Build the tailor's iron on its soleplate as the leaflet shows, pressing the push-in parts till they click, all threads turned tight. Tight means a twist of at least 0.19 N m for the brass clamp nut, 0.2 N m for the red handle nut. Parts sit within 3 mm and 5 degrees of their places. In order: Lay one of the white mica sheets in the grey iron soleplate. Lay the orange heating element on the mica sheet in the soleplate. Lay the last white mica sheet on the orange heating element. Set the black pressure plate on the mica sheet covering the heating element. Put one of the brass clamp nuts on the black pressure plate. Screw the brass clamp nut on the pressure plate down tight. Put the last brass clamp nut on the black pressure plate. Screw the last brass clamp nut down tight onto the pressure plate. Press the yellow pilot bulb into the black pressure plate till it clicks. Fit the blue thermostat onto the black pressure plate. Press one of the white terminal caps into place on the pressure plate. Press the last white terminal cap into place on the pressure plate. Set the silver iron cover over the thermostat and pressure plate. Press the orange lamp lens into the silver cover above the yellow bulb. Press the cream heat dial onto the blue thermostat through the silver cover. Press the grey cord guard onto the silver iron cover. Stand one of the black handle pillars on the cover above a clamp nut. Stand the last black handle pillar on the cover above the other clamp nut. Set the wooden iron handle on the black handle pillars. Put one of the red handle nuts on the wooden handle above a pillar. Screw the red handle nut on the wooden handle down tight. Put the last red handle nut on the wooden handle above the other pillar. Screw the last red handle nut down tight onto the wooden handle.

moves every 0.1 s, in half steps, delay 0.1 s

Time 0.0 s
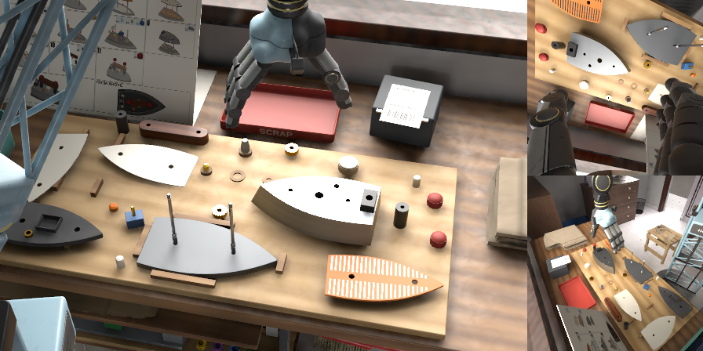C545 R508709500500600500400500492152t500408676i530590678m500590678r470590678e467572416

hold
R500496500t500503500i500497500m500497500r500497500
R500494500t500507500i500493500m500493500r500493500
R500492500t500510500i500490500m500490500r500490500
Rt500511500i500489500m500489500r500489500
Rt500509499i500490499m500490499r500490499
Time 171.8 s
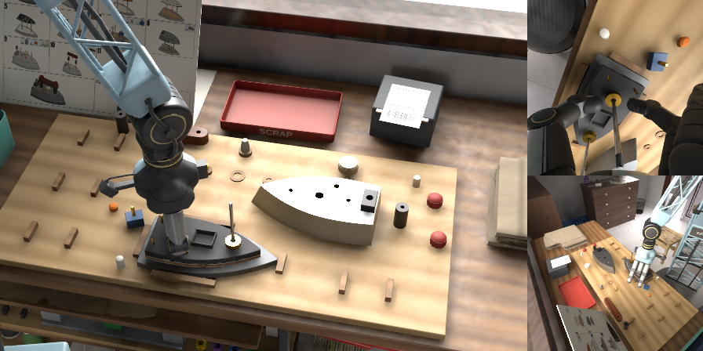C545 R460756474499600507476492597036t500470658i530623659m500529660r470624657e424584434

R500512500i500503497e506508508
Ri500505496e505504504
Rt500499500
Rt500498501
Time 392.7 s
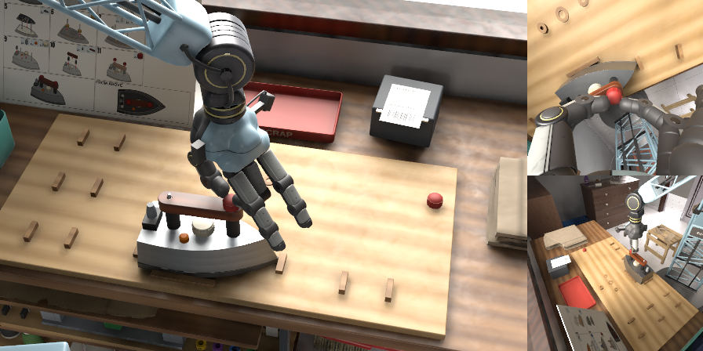C545 R485731468501600499579499439013t500480659i530624656m500517660r470625657e394595445

R503500500500398500500t500500499
R500500503499398498500
R500498503500396500500
R500498500500396500500e545466461
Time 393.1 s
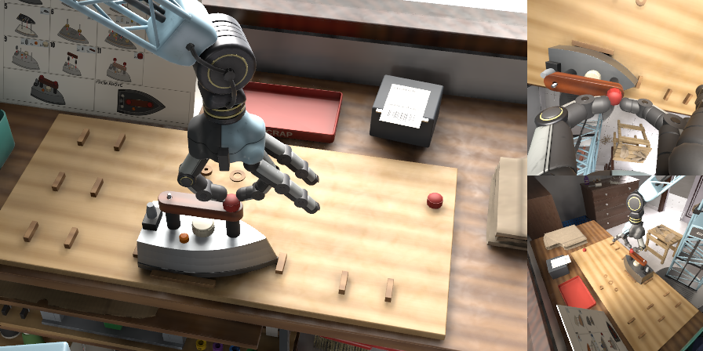C545 R486731468502600500600498505013t500481658i530624656m500517660r470625657e403587437

R501500502500394500500
R498500501500394500500
R498498501500392500500e546474465
R498498501500392500500
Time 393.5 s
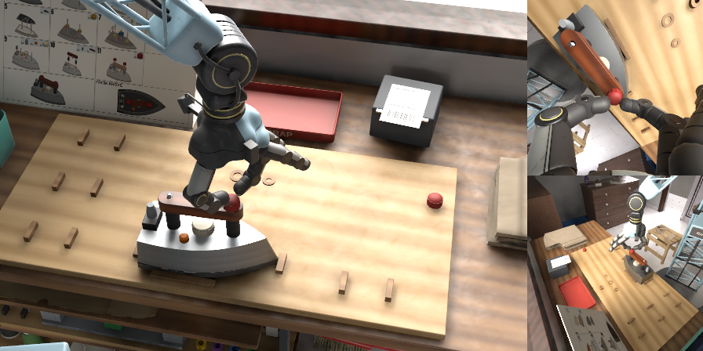C545 R486731468502600501570498572013t500481658i530624656m500517660r470625657e412580429

R497500502500394500500
R498500501500394500500e543484470
R499500498501394502500
R497504500500394500500
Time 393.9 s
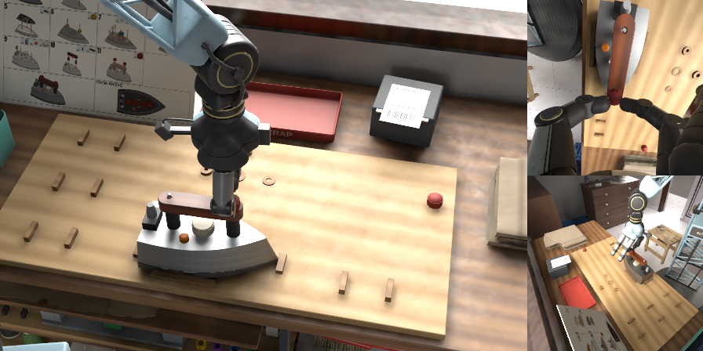C545 R485731469501600502502498600013t500481658i530624656m500517660r470625657e421576423

R499506498500396500500e537494479
R500508500500442500500
R501510502500520500500
R501514502500582500500
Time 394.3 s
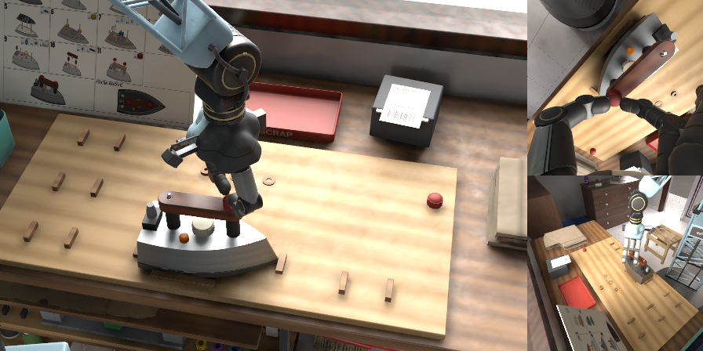C545 R485732468500600502451499587013t500481657i530624656m500517660r470625657e428575419

R501512502501608502500
R500510500501612502500m500499500
R499510498500612500500t500499503e455522539
R497510500500610500500t500498504e448526544
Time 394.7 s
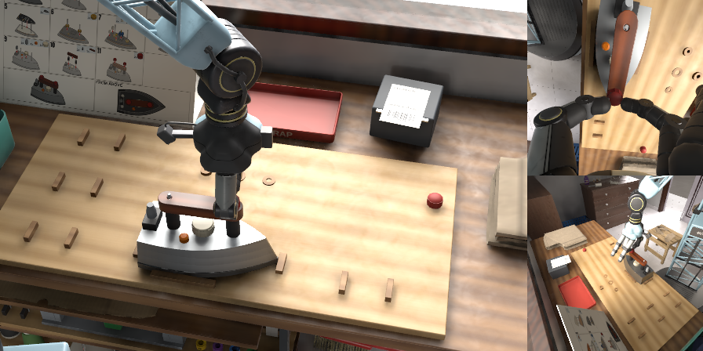C545 R486732468501600502519498598014t500481655i530624656m500519660r470625657e423577423

R497510500500610500500
R500510500500612500500t500497505
R500510500500612500500m500497499
R498510501500610500500e448536544
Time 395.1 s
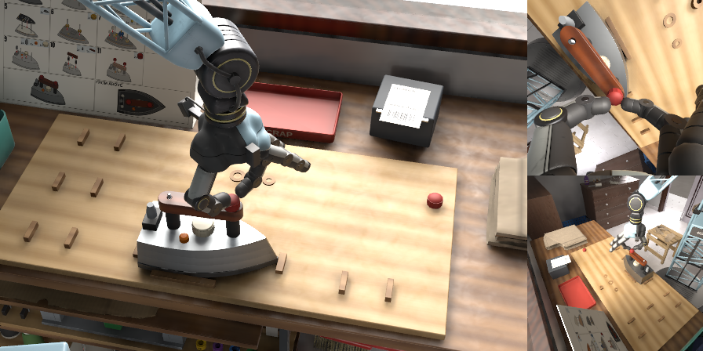C545 R486732468501600501581498559014t500481656i530624656m500519661r470625657e413581430

R498510501500610500500t500497506e446542548
R500512503500608500500m500497499
R500512503500606500500
R501512502499606498500t500496506
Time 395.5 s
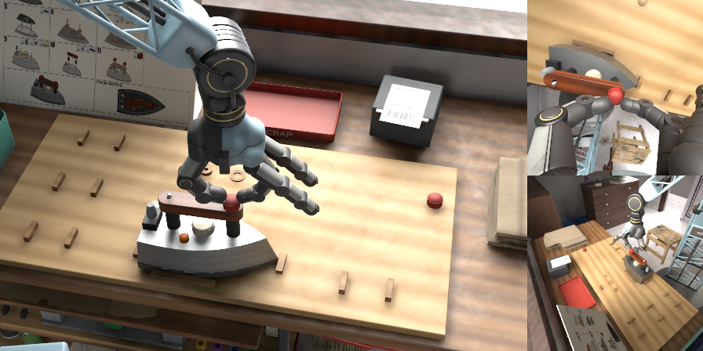C545 R486732467501600501599499489014t500481657i530624656m500518660r470625657e403587438

R501512502499606498500e449556549
R501514502499604498500e452558549
R501514502498602501500m500498499e458558547
R501514502498602501500e461558545
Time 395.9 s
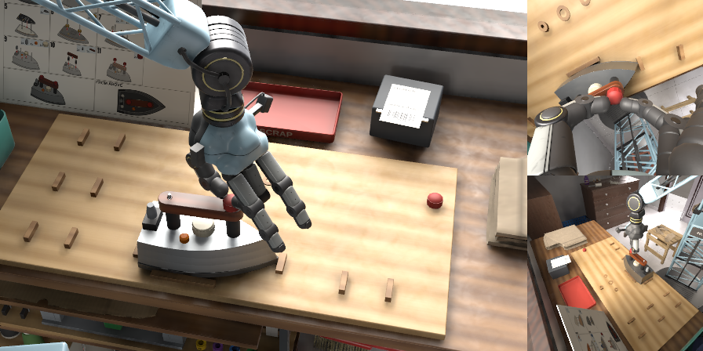C545 R485732467501600500568499427014t500481657i530624656m500517660r470625657e394595445

R503514500497602500500e463560543
R503514500497602500500e464560542
R502514499497600500500e469558539
R502514499497598500500m500501501e472558536
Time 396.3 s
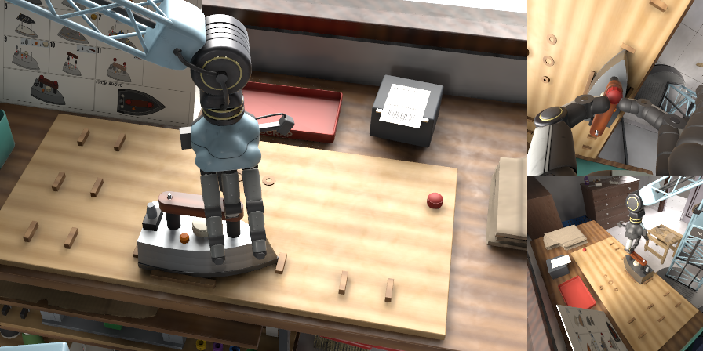C545 R485732468500600500506500400012t500480658i530624656m500516659r470625657e386605452

R500512497498598501500t500497506m500502501e475556534
R500508497498598501500e476554531
R500506497498590501500e479548526
R500506497498558501500
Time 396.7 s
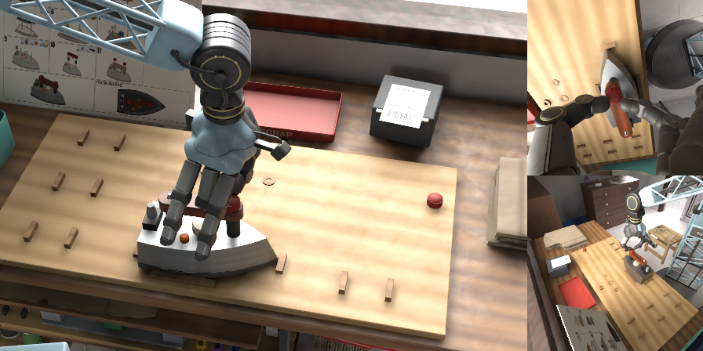C545 R485731468499600500444500417014t500480659i530624656m500517660r470625657e381614457

Rt500497504
Rt500497503
hold
Rt500498502
R497508500498498501500
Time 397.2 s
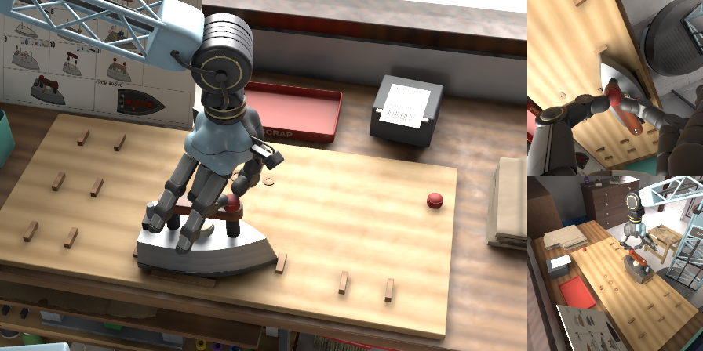C545 R485731467499600500431499428015t500480659i530624656m500517660r470625657e379617459

R498506501498470501500t500498502
R500502503500434500500e513472488
R500500503500410500500t500499502
R500500503500402500500t500499501
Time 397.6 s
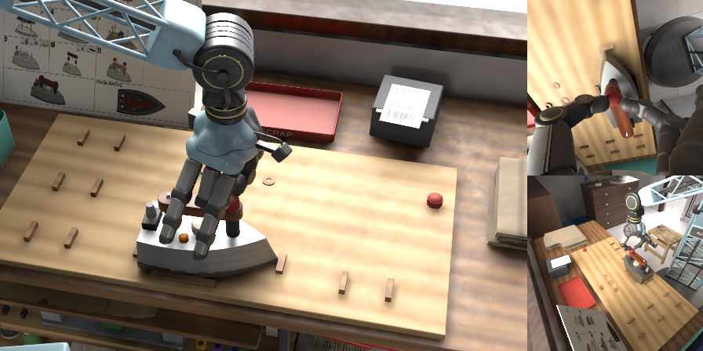C545 R485731467499600499454499411015t500479660i530624656m500517660r470625657e381614457

R498502501500402500500e525454474
R501502502500402500500
R501500502499402498500t500500499
R501500502499402498500e530454467
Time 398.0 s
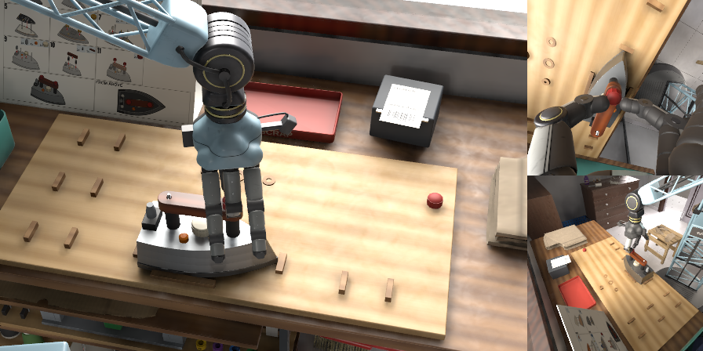C545 R485731468500600499521499402015t500479659i530624656m500517660r470625657e386605452

R501500502502402499500t500501499
R503500500502402499500e536456465
R503498500500400500500t500501499
R501500502500398500500
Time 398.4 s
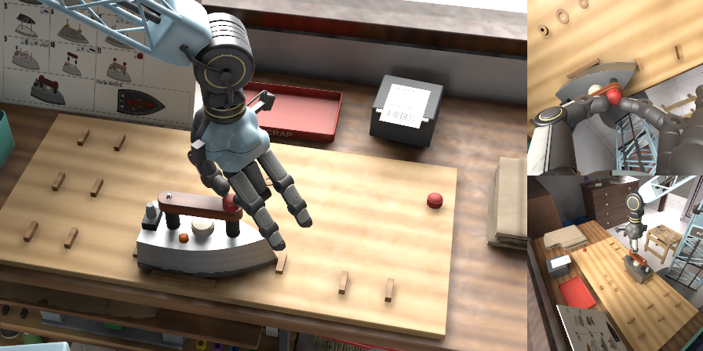C545 R486731468501600500579499438015t500479659i530624656m500517660r470625657e394595445

R500500503500398500500
R502498499500398500500e542462463
R500498500500396500500
R500500503500394500500
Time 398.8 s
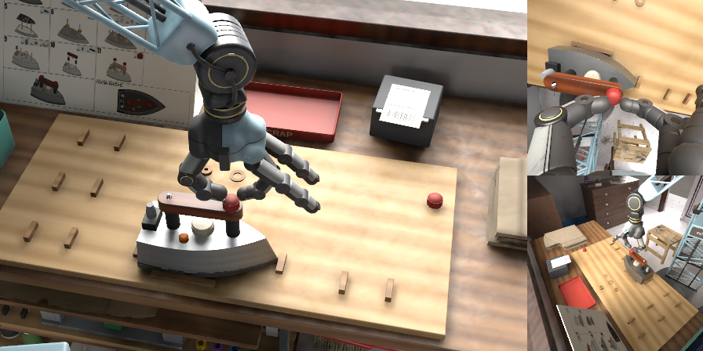C545 R486731468502600500600498505014t500480658i530624656m500517660r470625657e403587438

R501500502500394500500
R500500503500394500500e545474463
R497500502500394500500
R498500501500394500500
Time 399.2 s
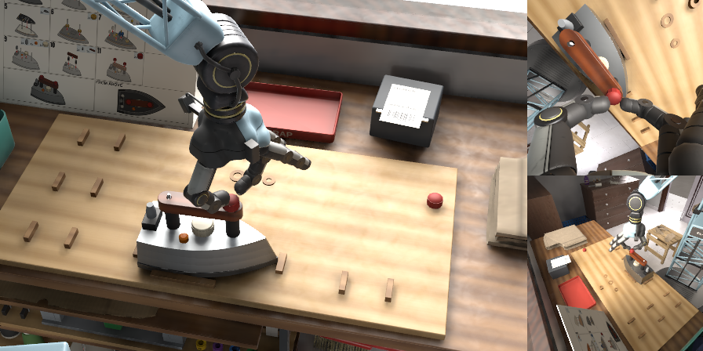C545 R486731469501600501570498572014t500480658i530624656m500517660r470625657e412581430

R499498498500394500500e543480467
R500498500501394502500
R497500500500394500500
R498504501500394500500
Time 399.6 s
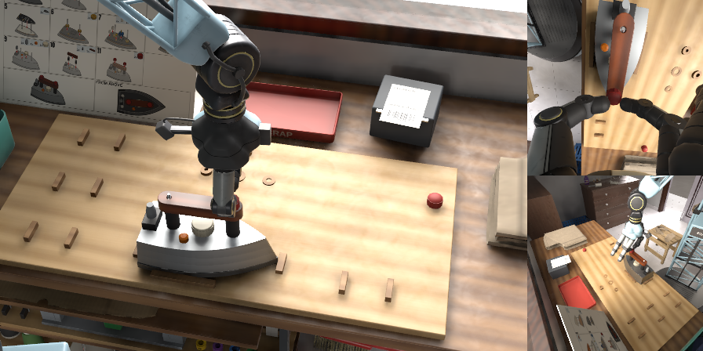C545 R485731469500600502503498600014t500480658i530624656m500517660r470625657e421577423

R497506500500396500500e537492479
R497506500501418502500
R500504500501458502500
hold
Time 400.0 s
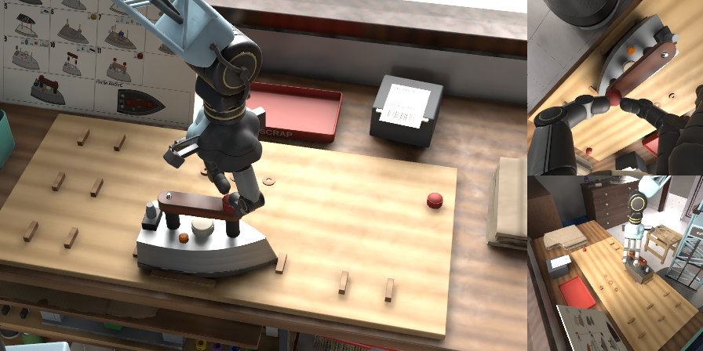C545 R485732469500600502442498582014t500481657i530624656m500517660r470625657e429575419

hold
R498502501500502500500t500500501
Rt500497502m500502500
Rt500493502m500506500
R500500500t500488502m500509500
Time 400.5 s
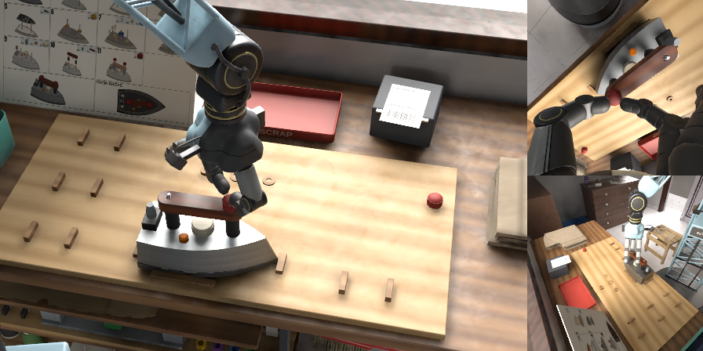C545 R485732469499600502441498581015t500480657i530624656m500518660r470625657e429575418

Rt500487502m500508500
Rt500491500
Rt500498499
Rt500502499
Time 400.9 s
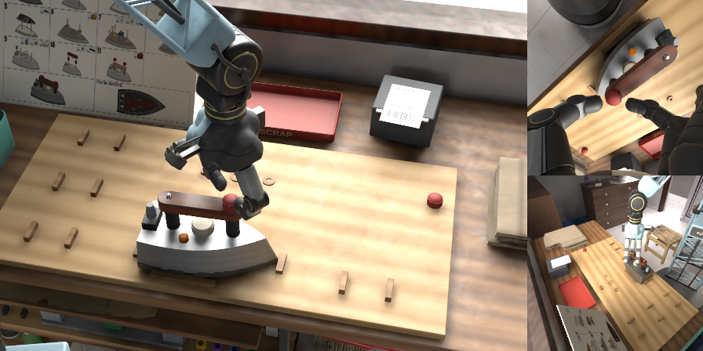C545 R485732469499600502441498581035t500468658i530624656m500527660r470625657e429575418

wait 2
R500502500
R500508500
R498514501
R498516501
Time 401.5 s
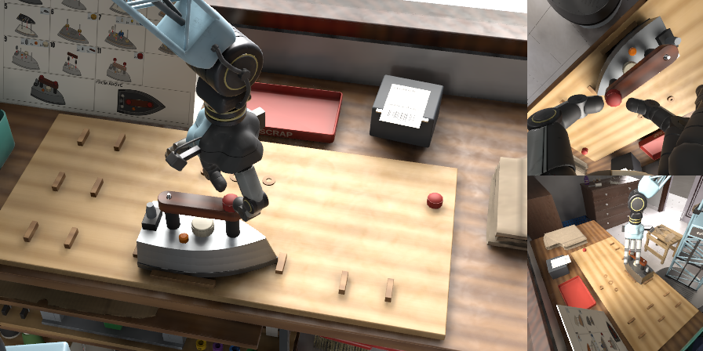C545 R485733469499600502442498581033t500471658i530624656m500527660r470625657e430575419

R500514500
R500510500
R500506500
hold
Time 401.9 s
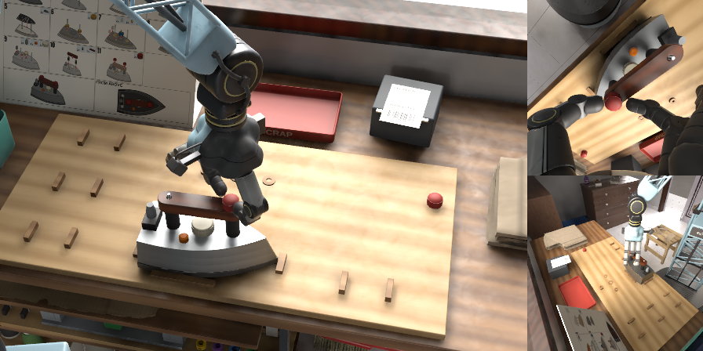C545 R485735469499600502442498581033t500471658i530624656m500527660r470625657e431576420

hold
Rt500501500m500498500
Rt500505500m500495500
Rm500495500
Rt500499500m500495500
Rt500498500m500495500
